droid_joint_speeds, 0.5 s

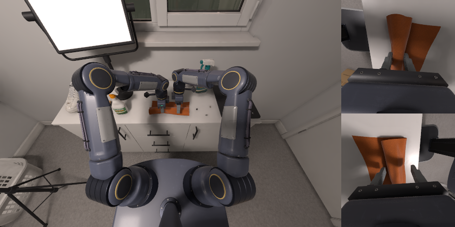R joints -9 57 16 73 -27 76 -55, 504 -51 45, -26 0 -97, -97 0 26, 70. L joints -10 51 14 87 -36 58 -46, 504 55 33, -2 1 -100, 100 1 -2, 31. Torso joints 461. Base. Head 0 56. Camera 45 0 663, 56 0 -83, 0 -100 0

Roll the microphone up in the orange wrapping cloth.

[-0.69, -0.47, -0.74, 1.17, -1.30, -1.57, 1.50, 0.23, 0.06, 0.80, 0.06, -1.42, 0.47, 1.58, -0.46, 0.76, 0.001, 0.000, 0.000, 0.000, 0.00, 0.00]
